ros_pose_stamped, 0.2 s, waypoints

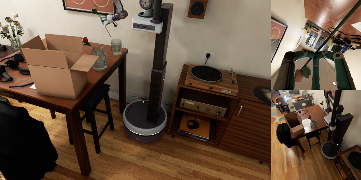R 478 5 1230, 93 1 -36, 0 100 1, 1, tips 0 -11 111, 5 3 110, -5 3 111. Camera -369 1528 1729, 25 -77 -59, -94 -33 3
pose: {position: {x: 0.4780, y: 0.0050, z: 1.2304}, orientation: {x: 0.001, y: 0.825, z: 0.005, w: 0.565}}
gripper: {position: 0.0015}
thumb: {thumb_x: 0.0000, thumb_y: -0.0109, thumb_z: 0.1106}
index: {index_x: 0.0053, index_y: 0.0030, index_z: 0.1103}
middle: {middle_x: -0.0047, middle_y: 0.0027, middle_z: 0.1111}

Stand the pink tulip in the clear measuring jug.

pose: {position: {x: 0.4680, y: -0.0355, z: 1.2210}, orientation: {x: 0.040, y: 0.822, z: -0.023, w: 0.568}}
gripper: {position: 0.0000}
thumb: {thumb_x: 0.0000, thumb_y: -0.0073, thumb_z: 0.1085}
index: {index_x: 0.0016, index_y: 0.0003, index_z: 0.1072}
middle: {middle_x: 0.0010, middle_y: -0.0001, middle_z: 0.1068}
